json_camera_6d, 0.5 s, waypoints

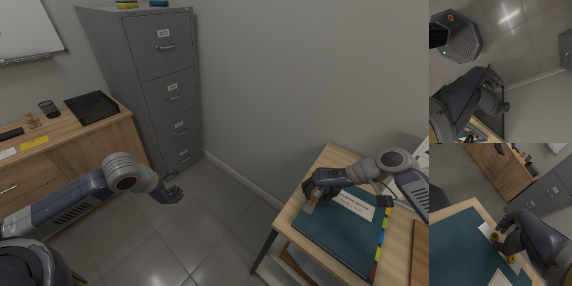R 347 185 594, 0 74 67, -92 -26 29, 26, tips 15 27 124, 24 67 125, 6 67 126, -10 40 66, -22 40 59. L -136 129 599, 49 -18 85, 17 -94 -30, 47, tips 15 -16 124, 21 -78 125, 4 -78 125, -13 -78 122, -28 -80 109. Base. Camera 596, 0 -75 -66
{"right": {"position": [0.347, 0.185, 0.594], "rotation": [-0.386, 0.619, -0.684, -0.923, -0.255, 0.289], "gripper": 0.026, "thumb": [0.015, 0.027, 0.124], "index": [0.024, 0.067, 0.125], "middle": [0.006, 0.067, 0.126], "ring": [-0.010, 0.040, 0.066], "little": [-0.022, 0.040, 0.059]}, "left": {"position": [-0.136, 0.129, 0.599], "rotation": [-0.855, -0.289, 0.432, 0.168, -0.940, -0.296], "gripper": 0.047, "thumb": [0.015, -0.016, 0.124], "index": [0.021, -0.078, 0.125], "middle": [0.004, -0.078, 0.125], "ring": [-0.013, -0.078, 0.122], "little": [-0.028, -0.080, 0.109]}, "base": [0.000, 0.000, 0.000]}

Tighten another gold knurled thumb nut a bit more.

{"right": {"position": [0.345, 0.188, 0.595], "rotation": [-0.333, 0.626, -0.705, -0.943, -0.221, 0.249], "gripper": 0.026, "thumb": [0.015, 0.027, 0.124], "index": [0.024, 0.067, 0.125], "middle": [0.006, 0.068, 0.126], "ring": [-0.010, 0.040, 0.065], "little": [-0.021, 0.039, 0.060]}, "left": {"position": [-0.136, 0.129, 0.599], "rotation": [-0.854, -0.289, 0.432, 0.168, -0.940, -0.296], "gripper": 0.047, "thumb": [0.015, -0.016, 0.124], "index": [0.021, -0.078, 0.125], "middle": [0.004, -0.077, 0.126], "ring": [-0.013, -0.078, 0.122], "little": [-0.028, -0.081, 0.109]}, "base": [0.000, 0.000, 0.000]}
